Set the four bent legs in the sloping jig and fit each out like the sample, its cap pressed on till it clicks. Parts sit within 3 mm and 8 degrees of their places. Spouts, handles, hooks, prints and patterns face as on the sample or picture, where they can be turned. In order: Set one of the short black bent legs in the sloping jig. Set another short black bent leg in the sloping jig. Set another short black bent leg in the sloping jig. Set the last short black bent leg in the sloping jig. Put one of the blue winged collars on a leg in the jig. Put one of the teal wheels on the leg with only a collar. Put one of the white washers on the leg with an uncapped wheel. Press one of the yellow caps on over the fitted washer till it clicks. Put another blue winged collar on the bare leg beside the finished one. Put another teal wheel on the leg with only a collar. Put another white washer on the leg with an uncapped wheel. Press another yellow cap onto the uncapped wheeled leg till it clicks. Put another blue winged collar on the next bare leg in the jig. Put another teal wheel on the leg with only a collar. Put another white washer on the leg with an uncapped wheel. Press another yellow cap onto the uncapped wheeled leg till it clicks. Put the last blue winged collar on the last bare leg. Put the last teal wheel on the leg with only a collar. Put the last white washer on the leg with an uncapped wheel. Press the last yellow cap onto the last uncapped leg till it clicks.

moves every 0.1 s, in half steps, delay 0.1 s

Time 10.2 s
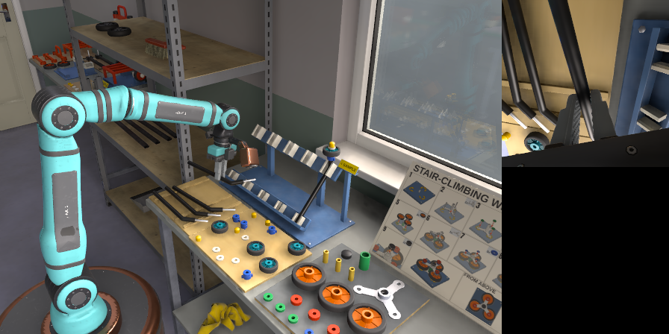C529 R465709606491599489555514582014

R521472527531466478500
R520470525533466477500
R521472527533466477500
R521470527533464477500
R519472528531464478500
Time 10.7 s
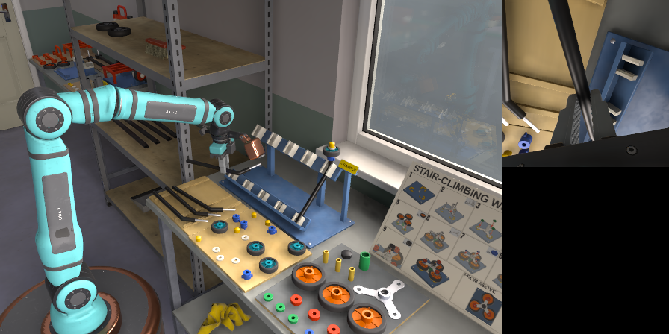C529 R470703612506599511533488594014

R519472528531464478500
R519470528531466478500
R521470530532466480500
R521472530532464480500
R521472530532464480500
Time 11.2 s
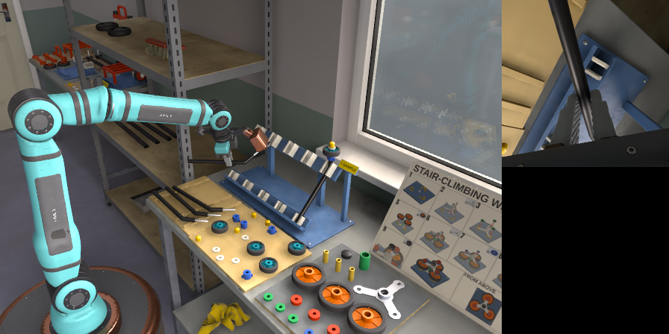C529 R474698618514593535506464593014

R519472528533464477500
R518472529533466477500
R518474529533466477500
R519474531531466478500
R519474531531464478500
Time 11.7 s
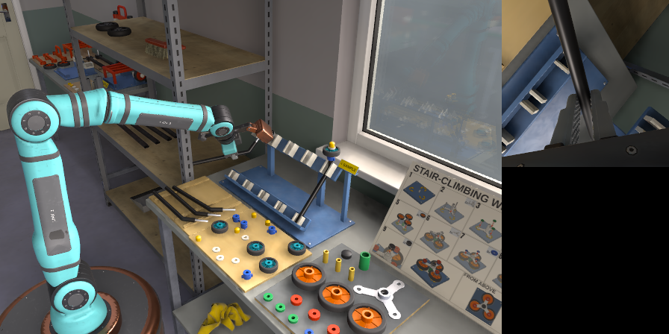C529 R478694624516580558477446581014

R519474531532464480500
R518476529532464480500
R516476530532464480500
R518478529531464478500
R516478530531464478500
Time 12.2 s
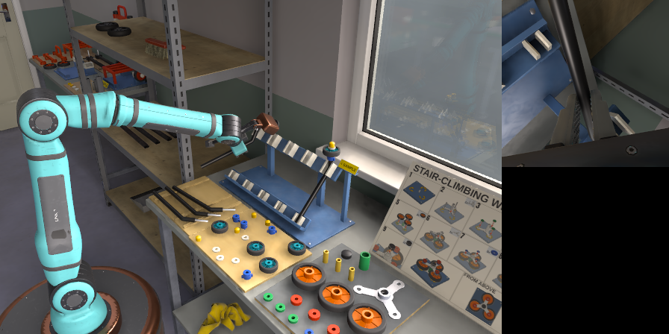C529 R482689630509564577450436559014

R518478529531464478500
R518480529532464480500
R516480530532464480500
R515484529532464480500
R515484529532464480500
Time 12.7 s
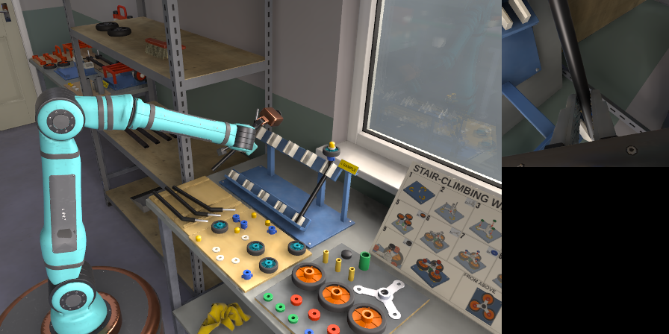C529 R486686636496545589429436529014

R515486526532466480500
R513488523528470483500
R509490518522476486500
R504492512514484492500
hold
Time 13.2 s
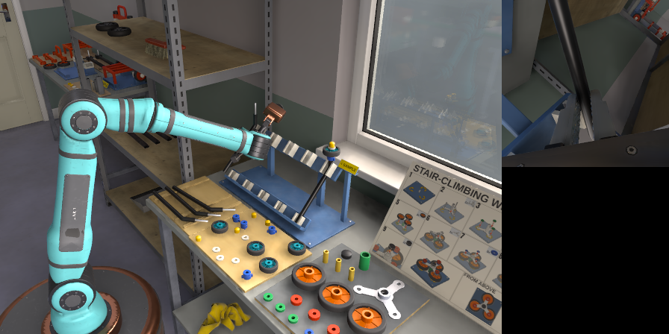C529 R489684640482530594419442503014

R498496501
hold
hold
R504510505
R510522510
R517534515
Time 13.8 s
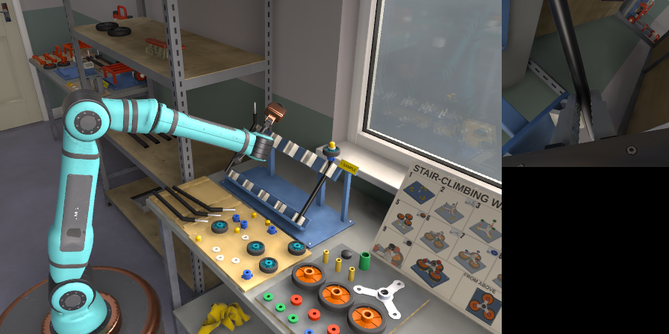C529 R490685641481529594418442502014

R518536516
R518534516
R517530515
R513522510
R507516505
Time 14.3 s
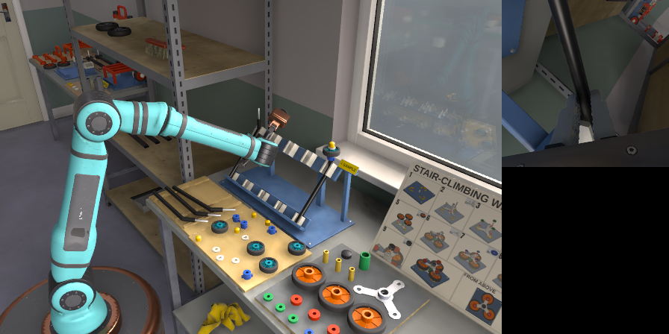C529 R494692644481529594418442501014

hold
hold
hold
R497500500500500500510
R497500500500500500508
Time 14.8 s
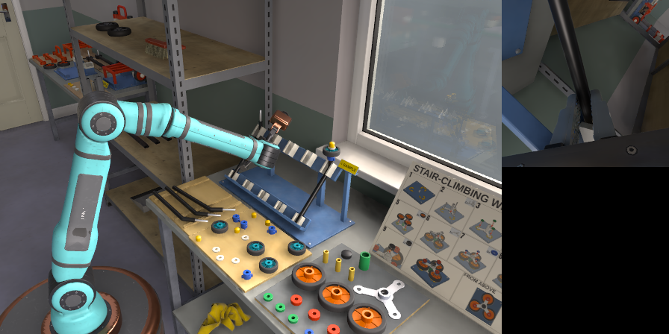C529 R495694645481529594418442501016

hold
hold
R499494496
R501488476
R501480453
R488474433496504501500
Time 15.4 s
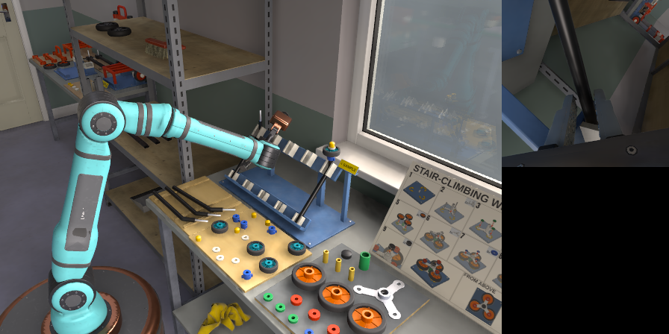C529 R495694643481529594419442501022

R473472427490510503500
R465484439481518508500
R464498454473526511500
R470512468467532513500
R470518475466534514500
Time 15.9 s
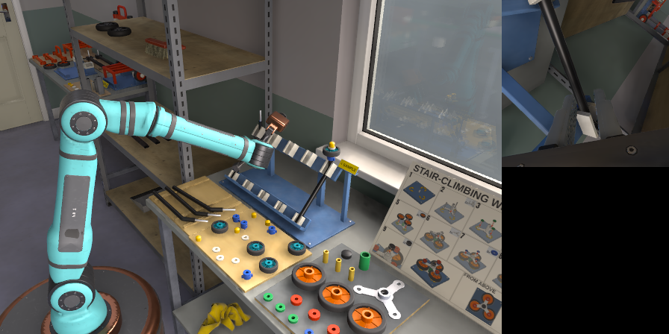C529 R490691631489538592422439516022

R471520477466534514500
R470520478466534514500
R471522477463534514500
R470522475463536514500
R470520475463536514500
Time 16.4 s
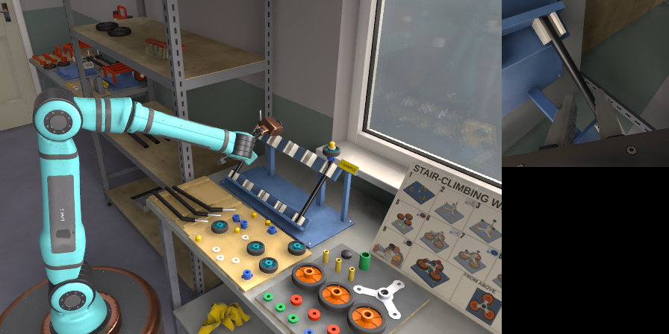C529 R485696626504559581436439548022

R470520475464536513500
R469520473464534513500
R469520473464534516500
R468518472464534516500
R466520473464534516500
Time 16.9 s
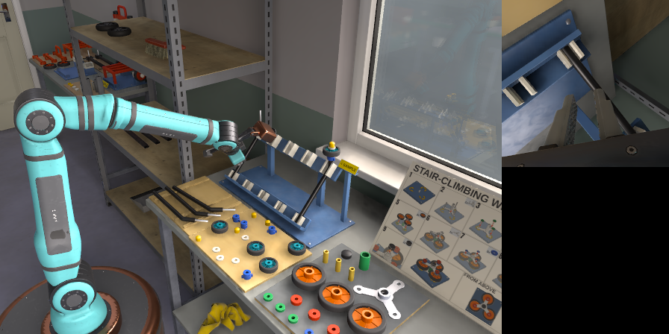C529 R479700621515578561457449575022

R466520473463534514500
R465518472463534514500
R467518470464536513500
R465518472466536514500
R465518472464536516500
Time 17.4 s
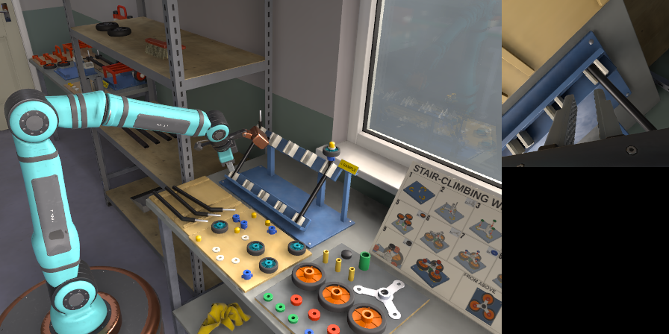C529 R473705615518592536482467593022

R463516473464534516500
R465516472464534516500
R462516471464534516500
R462516471464534516500
R461514472464534516500
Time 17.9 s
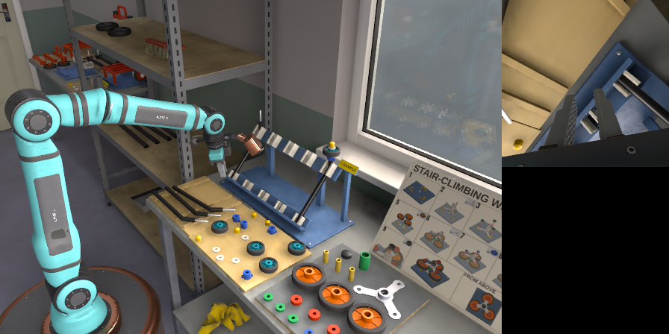C529 R466709610513599508508490599022

R461514472464534516500
R461512472464534516500
R461514472464534516500
R461512472464534516500
R458512472464534516500
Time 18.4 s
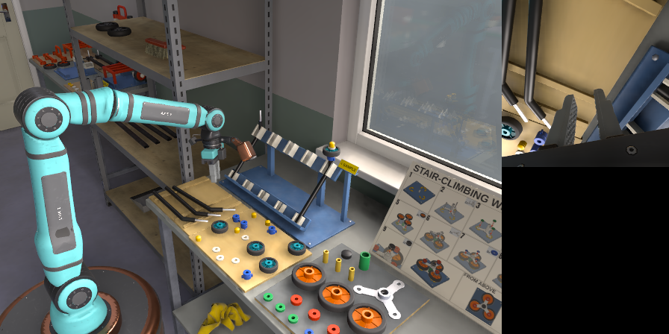C529 R459712604501598482531517594022

R459512474464534516500
R459512474464534516500
R457510475464534516500
R457510475465534517500
R459508477465534517500
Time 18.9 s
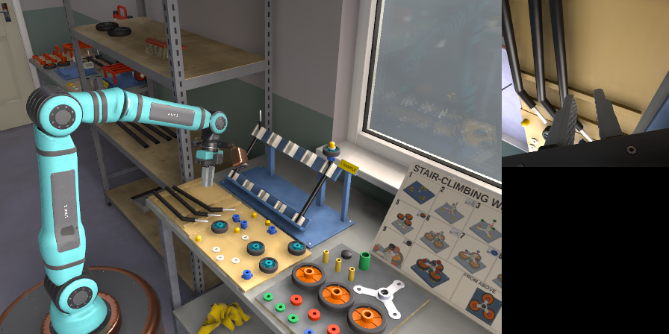C529 R451715599484590460549542576022

R464508480470530513500
R470506485476524511500
R480502490485514507500
hold
R496498498497502502500
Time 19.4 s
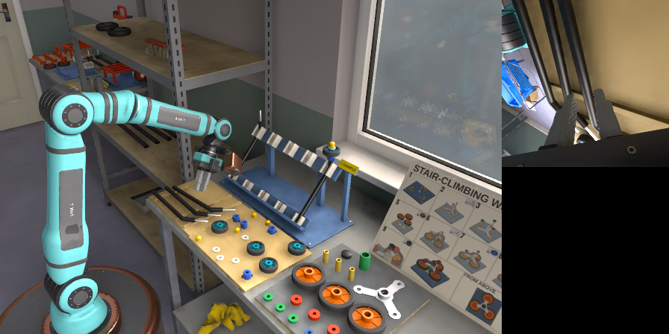C529 R445716595469581449557558558022

hold
hold
hold
R494514492502500499500
R488530484
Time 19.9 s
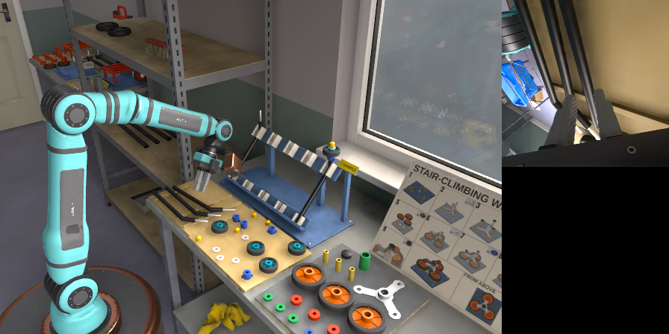C529 R445716595468580449557559557022

R484542477503500498500
R483542475
R487532480
R489520486
hold
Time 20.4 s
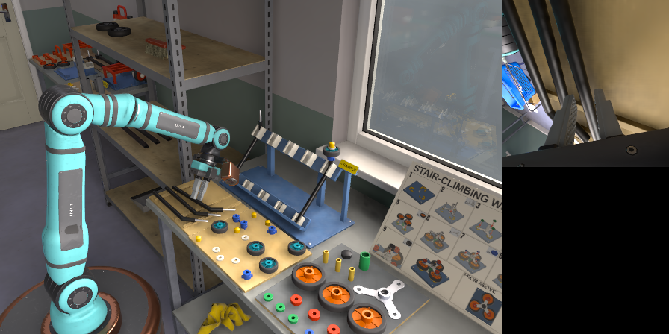C529 R443724591469581450557558558022

hold
hold
R497500500499500498477
hold
hold
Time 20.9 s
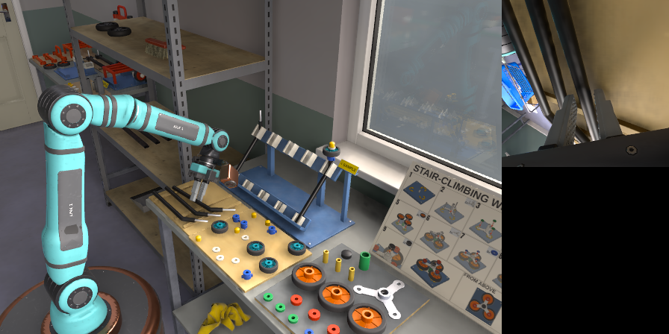C529 R442724590469581450558558558014

R497500500
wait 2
R500476500
R503452500502498499500
R511436504509490495500
R519436508517480492500
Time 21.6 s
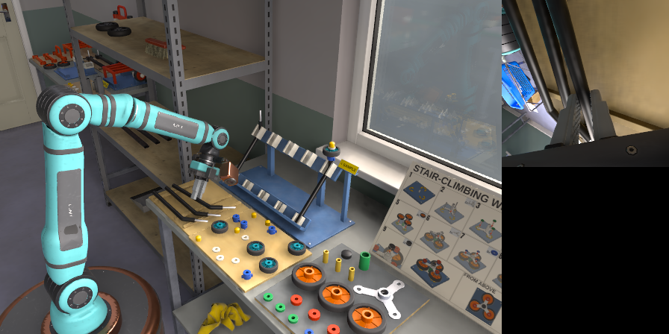C529 R443719591471582450557557559014

R530448512524472486500
R535460516530468484500
R539468518534466481500
R540470519534466481500
R542472518534466481500
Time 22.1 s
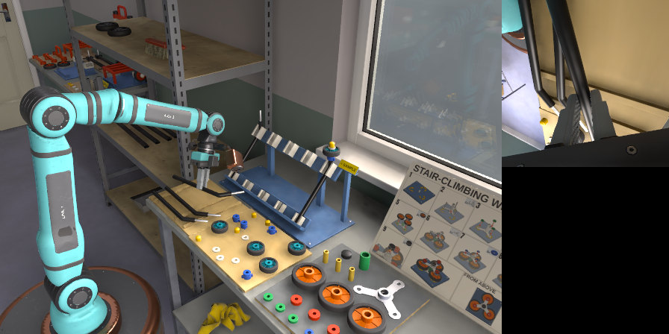C529 R450711594489592463547538580014

R542472518535466480500
R543472519535466480500
R542472521535464480500
R542472521535464480500
R542472521535466480500
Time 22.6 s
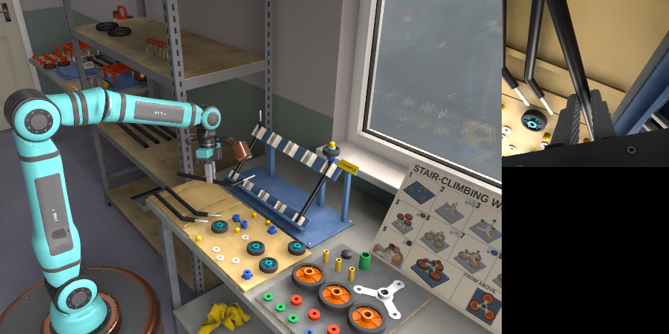C529 R459706598507599486528512595014

R542472521535466480500
R541474523534466481500
R541474523534466481500
R541474523534466481500
R543474522535466480500
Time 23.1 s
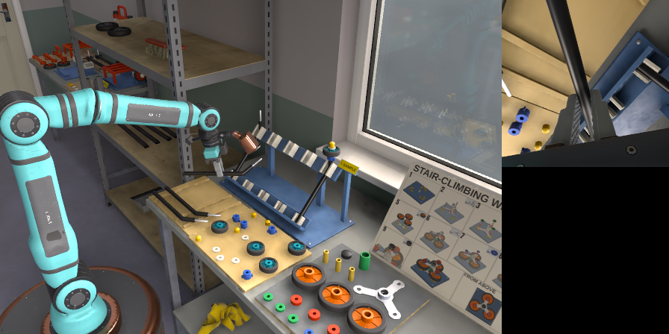C529 R468702602519597512504487599014

R543474522535466480500
R541476523535466480500
R540476522535466480500
R540476522536466482500
R540476522536464482500
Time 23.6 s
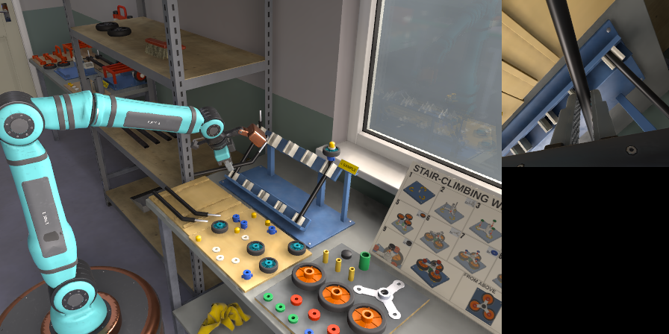C529 R476697607525588540477465591014

R541476523535464483500
R541478523534466481500
R540478522534466481500
R540480522535466480500
R539478520535466480500
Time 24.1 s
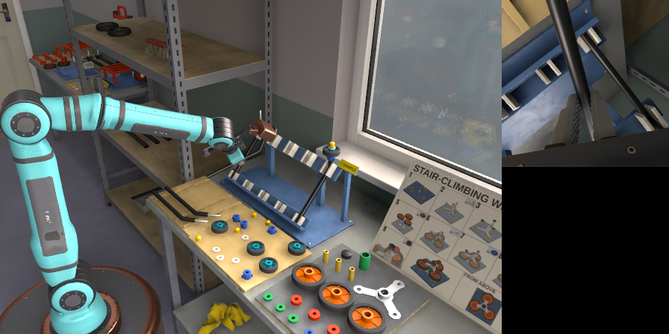C529 R485694612522573565452450572014

R539480520536466482500
R539482520535464483500
R539482520535464483500
R537484522534464481500
R536484520534466481500
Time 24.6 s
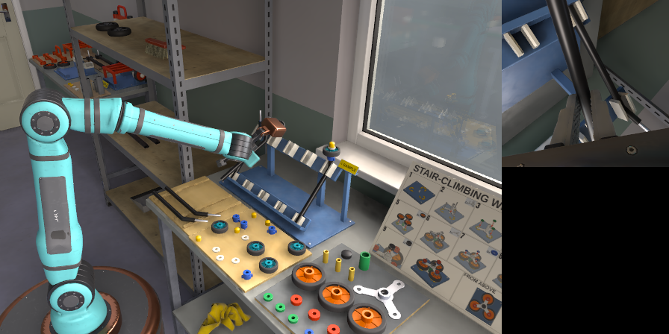C529 R493690616511553584431443544014

R535486518535466483500
R534488517535466483500
R531490514530470487500
R523490510524476489500
R512492506515484493500
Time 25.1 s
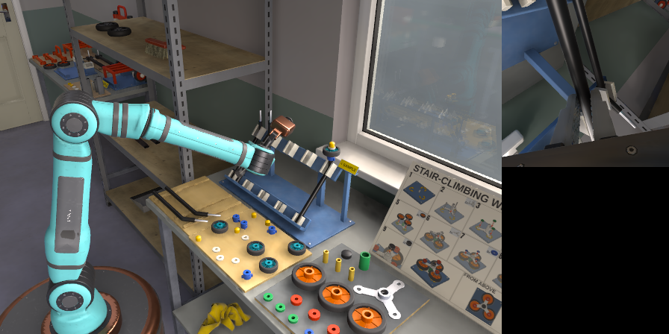C529 R500689619496533594418445515014

hold
R498496501503498498500
hold
hold
hold
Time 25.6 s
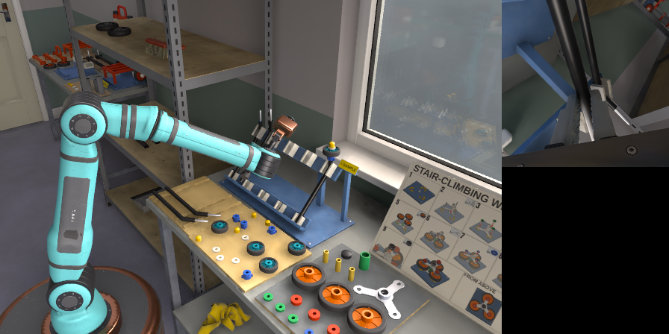C529 R501688620493529595416446511014

R504510505
R512522509
R518534514
R520536515
R518534516
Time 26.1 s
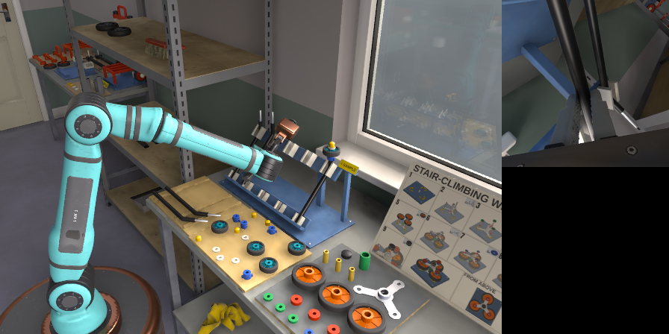C529 R503693622493529595416446511014

R515530516
R513524510
R507514505
R501506502
hold
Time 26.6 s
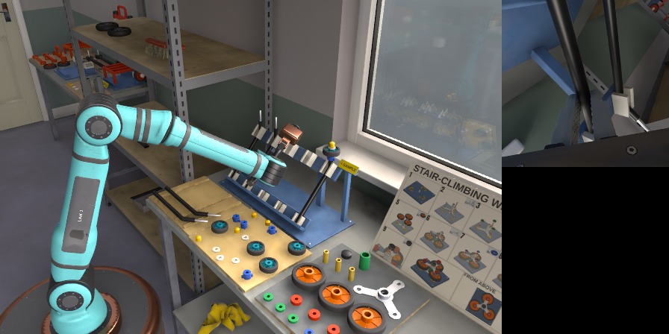C529 R506698624493529595416446511014

hold
R500498500499500498510
R500498500499500498508
hold
hold
R496494495
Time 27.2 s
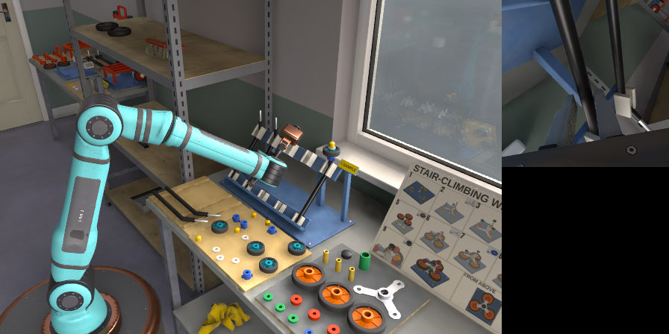C529 R506698624493530595416447511022

R497488477
R494480454500502500500
R479472435497506502500
R461470431492510506500
R451480444483518511500
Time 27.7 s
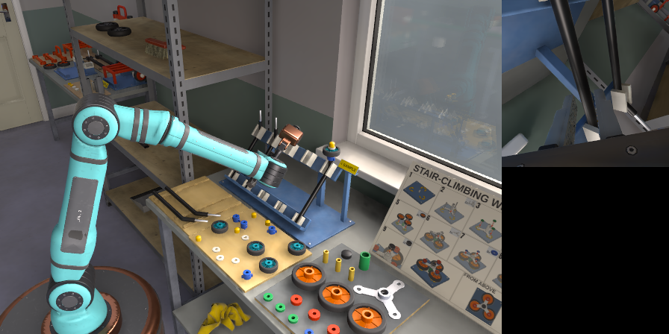C529 R505696617495530595417446513022

R452494464476526514500
R456510479471532518500
R459516487469536519500
R459518487468536520500
R459518487466536519500
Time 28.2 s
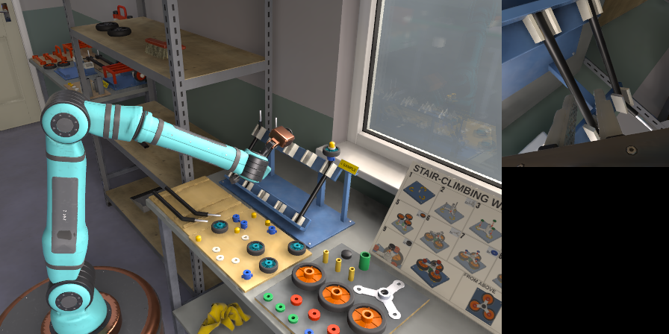C529 R496696610508546588428441537022

R456518486466536519500
R456518486466536519500
R456518486466536519500
R458518485466536519500
R455518485466536519500
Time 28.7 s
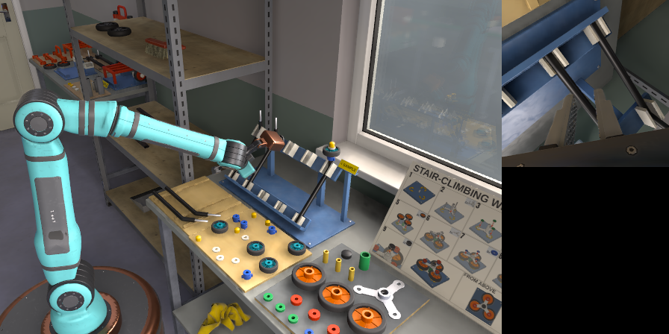C529 R488700607520567572449445566022

R455518485466536519500
R455516485466536519500
R455516485468536520500
R454516483468536520500
R452516481468536520500
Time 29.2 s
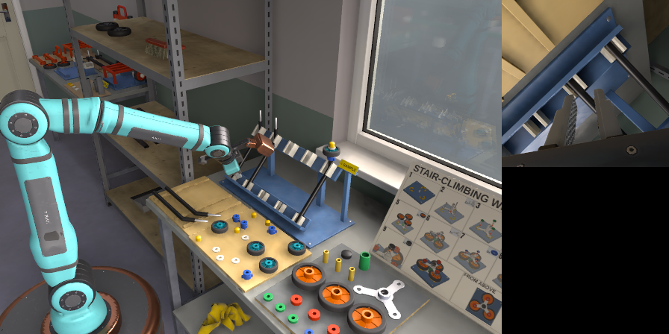C529 R479704604525584549475457587022

R451516483466536519500
R451514483466536519500
R451514483466536519500
R451514483468536520500
R451514483468536520500
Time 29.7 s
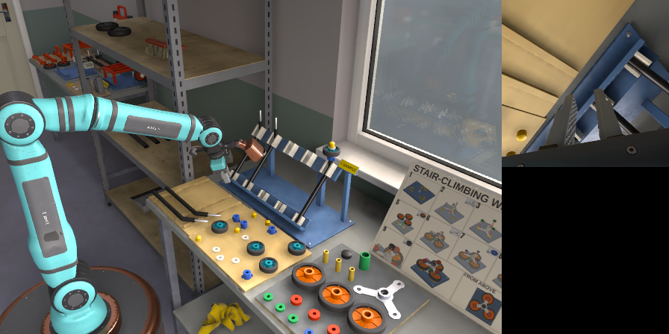C529 R470708601521595522503477597022

R449514484468536520500
R449512484468536520500
R446512484468536520500
R446512484468536520500
R446512484468536520500
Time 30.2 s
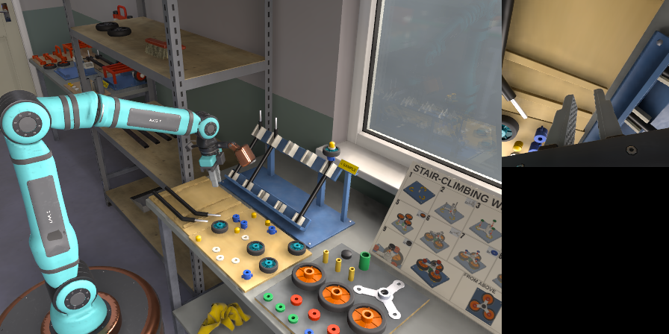C529 R460711597510599496530500596022

R448512485468536520500
R446510486468534520500
R446510486466534522500
R443510486467534523500
R443510486467536523500
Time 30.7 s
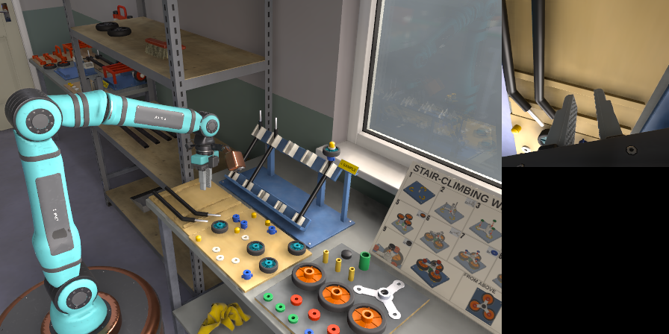C529 R450714594493596474550526582022

R445510488469536522500
R445508488468536520500
R446506489469534519500
R453506491474530518500
R461504492478524514500
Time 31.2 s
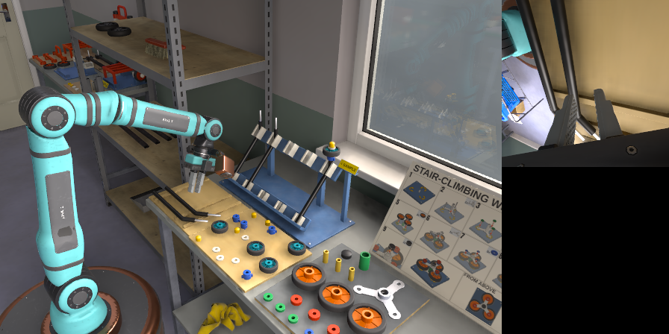C529 R439716592472586458563550560022

R473502495486516511500
hold
hold
hold
hold
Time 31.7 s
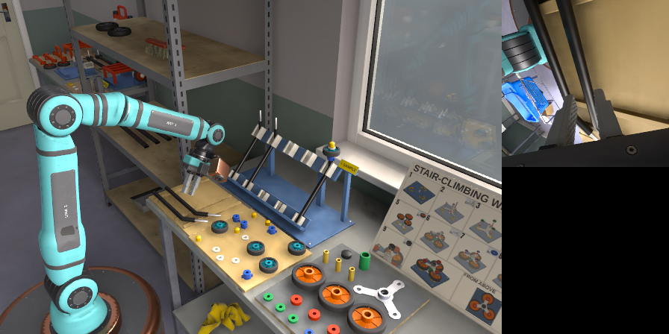C529 R435716591463581454565558550022

R494514492
R488530484
R481542479
R480540478
R482530481
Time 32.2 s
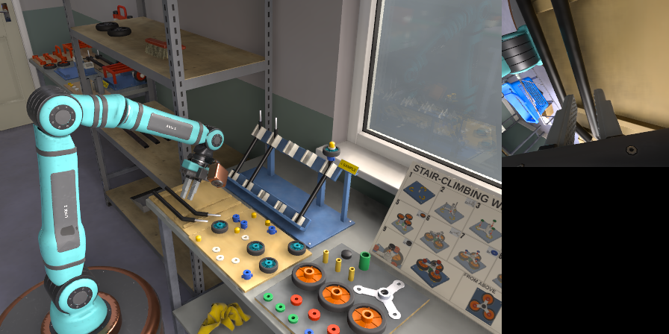C529 R433722588463581454564558550022

R487518487
R492510493
hold
R497502500500500500478
hold
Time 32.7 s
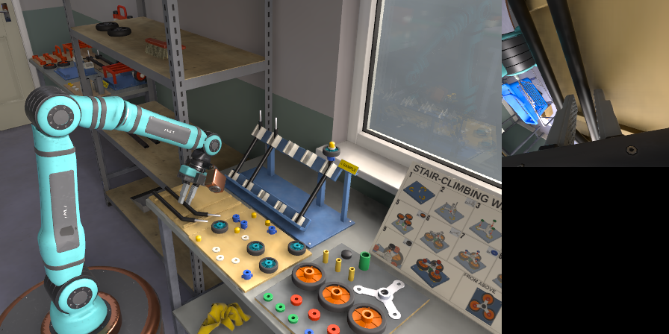C529 R432724587463581454565558550021

hold
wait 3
R499478498
R504454499500498500500
R516438500508490494500
R530438502515482490500
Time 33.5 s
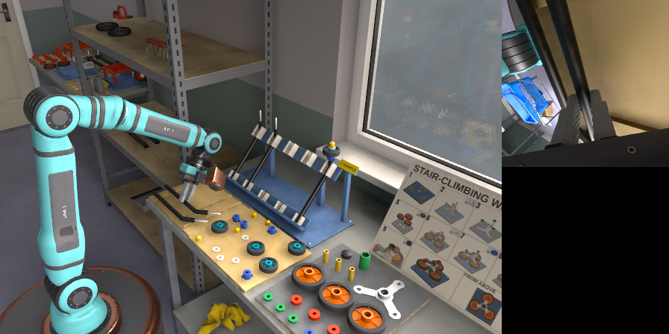C529 R433720587464581454564557551014

R544452504523474484500
R552464505529468482500
R557472504531466481500
R557474504532466480500
R558476506531466478500
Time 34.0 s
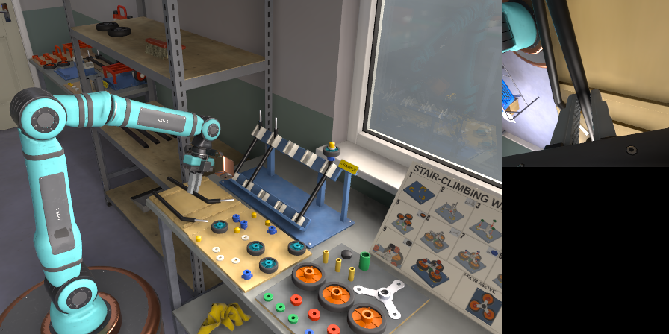C529 R443712587481592465556539573014

R557478508531466478500
R557478508531464478500
R557478508532464480500
R557478508534464478500
R557476508534466478500
